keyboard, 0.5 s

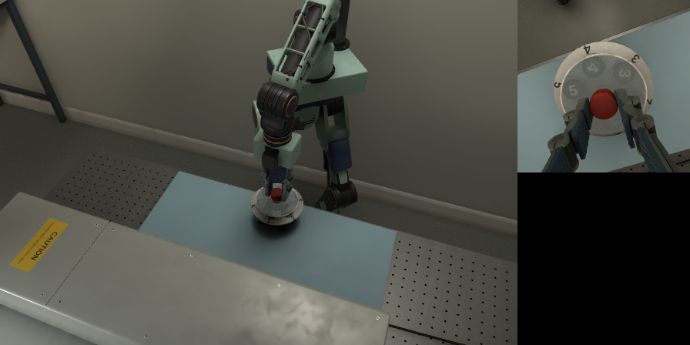R 25 831 713, 0 100 0, 90 0 -43, 31. Camera 941, -2 73 68, 100 2 0

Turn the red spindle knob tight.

> z15
